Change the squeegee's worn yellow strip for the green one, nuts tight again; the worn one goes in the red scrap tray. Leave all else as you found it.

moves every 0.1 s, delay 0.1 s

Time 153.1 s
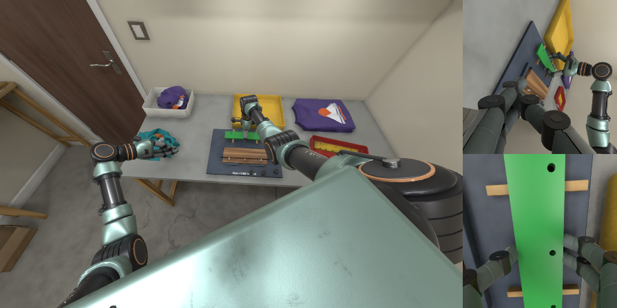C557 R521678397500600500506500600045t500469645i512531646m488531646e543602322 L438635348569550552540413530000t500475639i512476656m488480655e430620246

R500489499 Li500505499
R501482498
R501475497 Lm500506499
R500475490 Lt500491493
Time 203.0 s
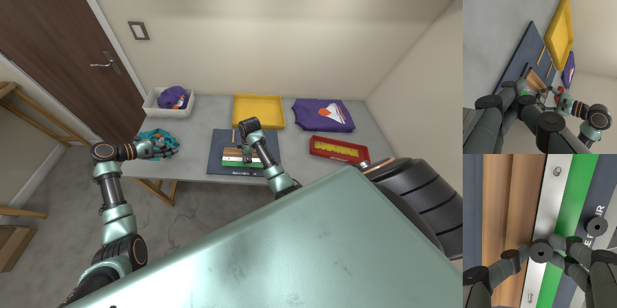C557 R519673355500600500518500402018t500481645i512517646m488517647e552626284 L438635348569550552540413530000t500472639i512476656m488481654e430620246

R501499499500511500500t500525488i500482493m500480492 Li500506500m500505500
R501498499500533500500t500520491i500487495m500484494 Lt500495494
R501498499500550500500t500520491i500486495m500483494 Lt500493493i500506499m500505501
R501498499500557500500i500487495 Lt500493494m500505500
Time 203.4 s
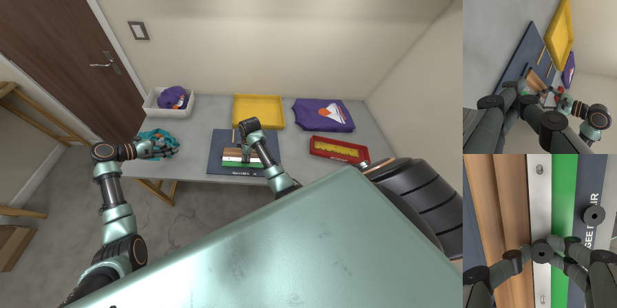C557 R519673355500600500477500403015t500483645i512516645m488516646e552626284 L438635348569550552540413530000t500474639i512476656m488481655e430620246

R501498498500558500500t500519491m500484493 Lt500493494
R501498498500556500500 Lt500492494i500505499
R501498498500557500500t500518492i500488496m500485494 Lt500491493m500505498
R501498498500559500500 Lt500489491
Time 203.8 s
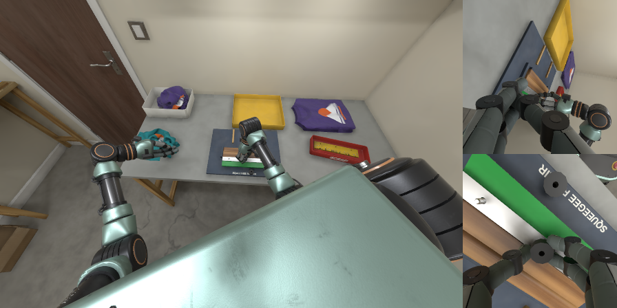C557 R520673355500600500417500445015t500483645i512516645m488516646e553626283 L438635348569550552540413530000t500474639i512477656m488481655e430620246

R501498498500557500500 Lt500493495i500505500
R500499498500557499500 Lt500494496
R500499498500558499500t500517493 Lt500492494i500506499
R500498498500558500500 Li500506499
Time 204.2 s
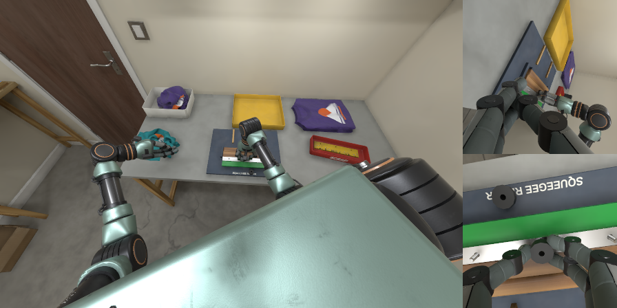C557 R520673355500600500407500537015t500483645i512516646m488516646e553626283 L438635348569550552540413530000t500473639i512476656m488481654e430620246

R500499499501558500500 Lt500492493
R499499499500558500500 Lt500491492i500506499
R499498498500557500500t500516493i500489496m500487495 Lt500492494i500506498
R499499499500558500500i500490496 Lt500491492
